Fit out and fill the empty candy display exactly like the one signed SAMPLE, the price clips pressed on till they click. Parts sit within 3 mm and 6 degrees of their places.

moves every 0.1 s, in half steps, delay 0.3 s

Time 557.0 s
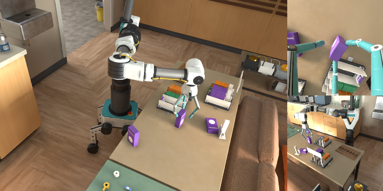C539 R569722490501600499419501558062t500465700i534518700m466518700e479648485

Rt500505497i484493495m518492496
Rt500510495i475487493m527486493
Rt500513496i473488493m527487493
hold
Rt500503499
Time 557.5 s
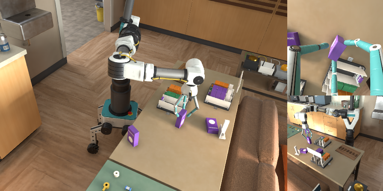C539 R569722490501600499419501558048t500479696i532513699m467513699e479648485

Rm527493493
R498488504
R499472506
R494444517498498500500m527494494
R486414538496494500500
R475400569494490503500e494478505
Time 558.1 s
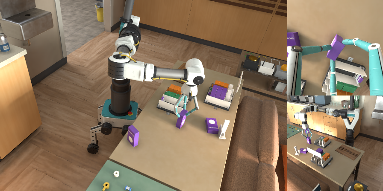C539 R569722490501600499418501558044t500483695i532510699m467511699e479648485

R462404604492486503500
R453422631492484503500
R446440646490482503500
R443460652490482503500
R443482650492484505500
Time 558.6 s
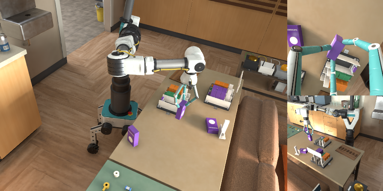C539 R565707500500600496416502553044t500483695i532510699m467511699e478642486

R450502628494488505500
R465520592498492502500
R479526554
Rm527495493
hold
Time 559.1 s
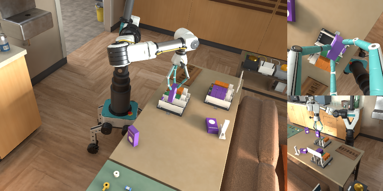C539 R555702527499599489410504544044t500483695i532510699m467511699e480631489

R499502506
hold
hold
hold
hold
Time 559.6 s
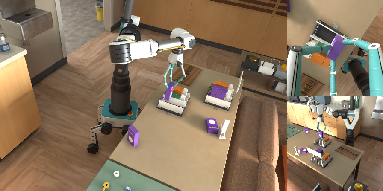C539 R553705532499599490410503543044t500483695i532510699m468511699e480632489

R495504507498500502500
R491510511496500502500
R489514511
R491514511
R495508511
R499504514
R503502512i473494494
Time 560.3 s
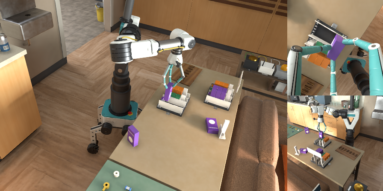C539 R552707532498599488410503543044t500483695i532510699m468511699e481631489

hold
R500502504i473494493
R496504498502500500500
R491510491508502497500
R491518487512500495500
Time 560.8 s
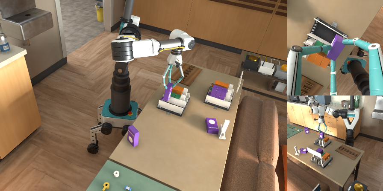C539 R552708534498599488410503543044t500483695i532510699m468511699e482629490

R491526487513500493500
R491534489511498493500
R493536495508500495500
R494538499
R496532500i473495493
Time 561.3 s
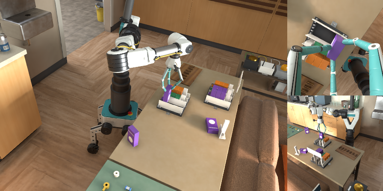C539 R551713531501600495410503543044t500483695i532510699m468511699e477643486

R498528502
R498518504t500502500
R498510504i480494496m520495496
Rt500501500i493499499m507499499
Rt500500499i500501500m499500500
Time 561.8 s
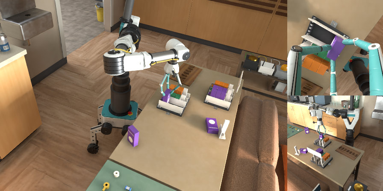C539 R550719531502600497410503544044t500483695i532511699m468511699e474644486

R500498504t500499500i501501500m499501500
Rt500498500i501501500m499501500
Rt500497500i501501500m499501500
Rt500491501i503504500m496504500
Rt500481503i508510500m492509500
Rt500481503i507511500m495509500
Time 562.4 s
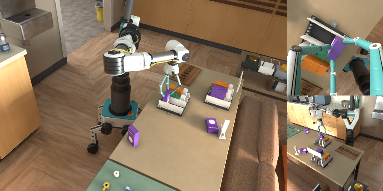C539 R550720531502600497410503544050t500480695i535512699m465512699e474644486

Rt500486502i503506500m499506500
Rt500494501i498501500m502502500
Rt500497501i496499501m502500501
hold
Ri498500500
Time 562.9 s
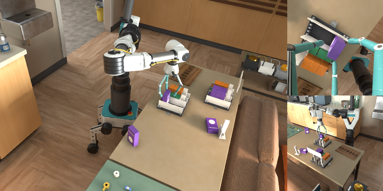C539 R550720531502600497410503544077t500458699i541522699m460522699e474644486

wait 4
R500498504
hold
hold
hold
R498482500
R493466493500498500500e475482507
R476446464500486500500e432450525
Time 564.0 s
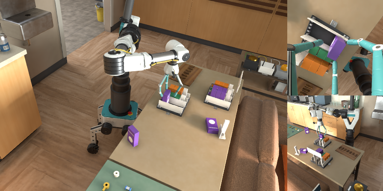C539 R550720531502600497410503544075t500456699i538522699m462522700e474644486

R455440434500474502500t500498500i502501500m499501500
R434448402500462502500
R420464381500452502500
R411480368500444502500
R408488362500440502500
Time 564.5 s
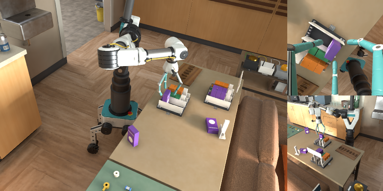C539 R545712523501600497406502534077t500455699i539523699m461522700e462636491

R406492361500436502500
R406494363500434502500
R406494363500434502500e427524537
R406494363500434502500e442528528
R408494360498436502500e456530520
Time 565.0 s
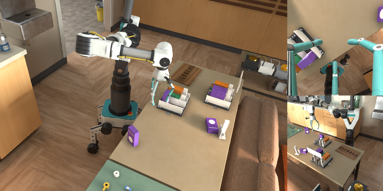C539 R528709497501600499400501496078t500454699i539523699m461522700e438632503

R408498362498438502500e467528513
R411508368498444502500e479528506
R418520380498450502500
R437534410498464502500
R460538442498476502500
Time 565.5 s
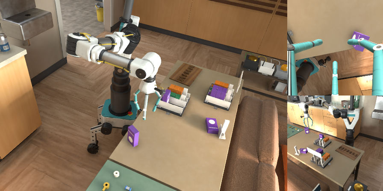C539 R511709470501600500410501456078t500454699i539523699m461522700e429637508

R479530474
hold
hold
hold
hold
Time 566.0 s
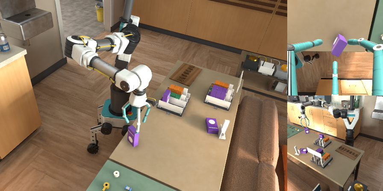C539 R503715457500600500419500441078t500454699i539523699m461522700e427640508

R500512502500500498500
R500524500
R498534500
R498534502
R500524502
R500512504
